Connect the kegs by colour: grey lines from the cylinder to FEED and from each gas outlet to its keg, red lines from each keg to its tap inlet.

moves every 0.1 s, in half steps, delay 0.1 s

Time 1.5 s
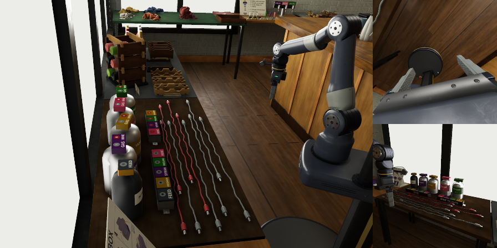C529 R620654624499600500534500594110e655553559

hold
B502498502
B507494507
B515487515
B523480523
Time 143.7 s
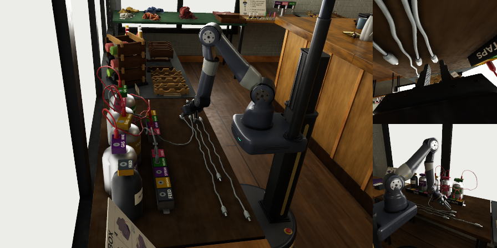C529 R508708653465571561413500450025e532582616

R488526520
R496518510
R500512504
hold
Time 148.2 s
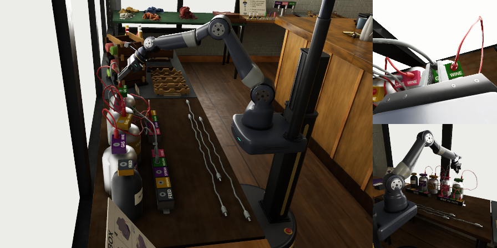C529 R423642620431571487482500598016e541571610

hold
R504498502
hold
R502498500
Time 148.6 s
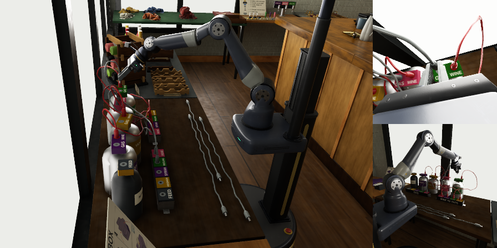C529 R423642620431571487482500598016e542570610

hold
R502502500
R502518500
R500532500
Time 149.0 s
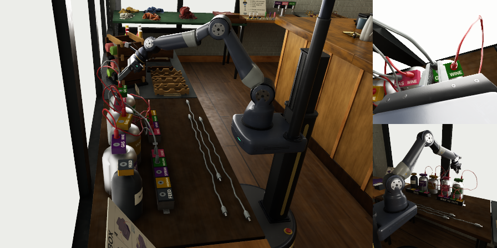C529 R423643620431571487482500598016e542570610

R498536500
R500532500
R502524500
R504518500
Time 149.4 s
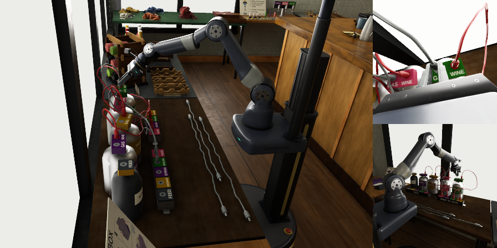C529 R422651620431571487482500598016e539573611

R502514500
R502512500
R502506500
hold
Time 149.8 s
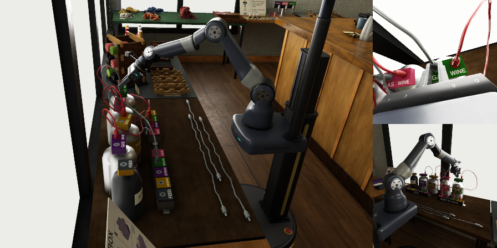C529 R423654620430571487482500598016e538574611

R502502500
hold
R502506500
R502516500
R502526500
R502534500
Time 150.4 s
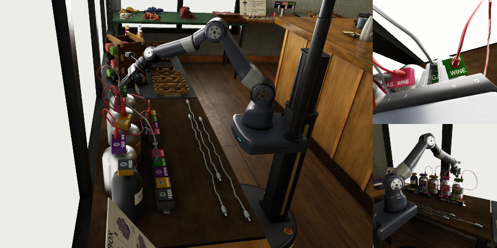C529 R423655620430570487482500598016e538574611

R502536500
R502540500
R500540500
hold
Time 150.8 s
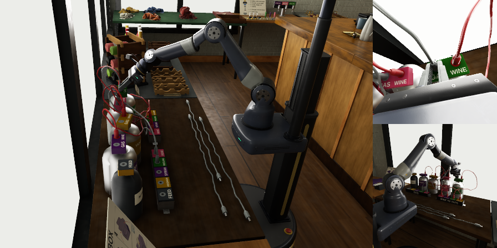C529 R423657621429569487482500598016e537575611

R500532500
R502518500
R502504500
R502498500
R502494500
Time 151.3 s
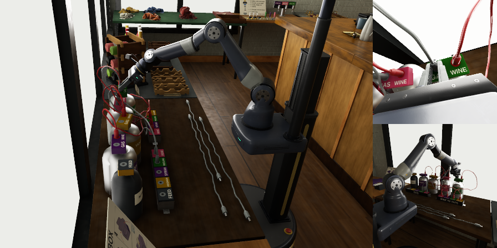C529 R423657621430570487482500598016e537575611

hold
R502494500
hold
hold
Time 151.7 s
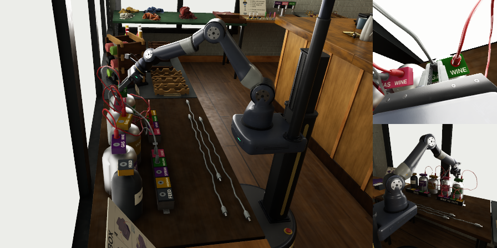C529 R423657621431571487482500598016e537575611

R502498500
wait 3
R502498500500500500512
hold
hold
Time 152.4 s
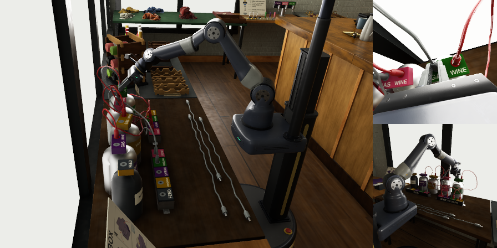C529 R423657621431571487482500598021e537575611

hold
R506496500
R522478502
R546460507498502500500
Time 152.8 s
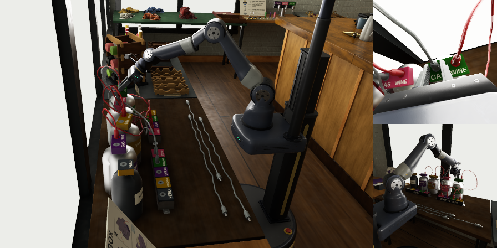C529 R423656620431571487482500598028e537575611

R580456505494506494500
R610464501492510488500
R626480498488514484500
R632494496486518480500
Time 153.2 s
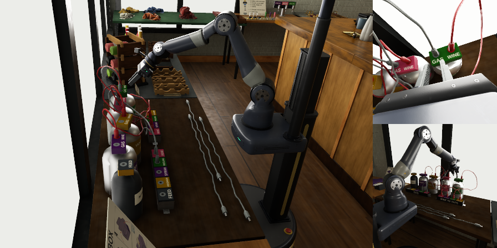C529 R439648621433573488486504599028e550564610

R634502494484518476500
R634502492484518476500
R632504490484520476500
R628508478484520476500
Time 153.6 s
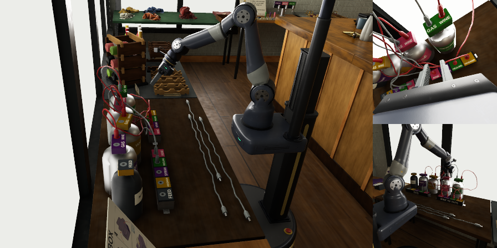C529 R471647620445582487504518598028e574552605

R605518445482522474500
R581530411480524470500
R563536391480524470500
R558538387480524470500
